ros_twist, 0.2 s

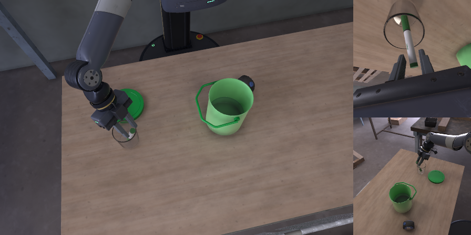R 669 -310 131, 31 27 -91, -73 69 -4, 30. Camera 991 -203 807, -44 6 -90, 21 98 -3

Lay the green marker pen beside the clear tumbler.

twist: {linear: {x: 0.009, y: 0.005, z: -0.024}, angular: {x: 0.00, y: 0.00, z: 0.00}}
gripper: {position: 0.030}
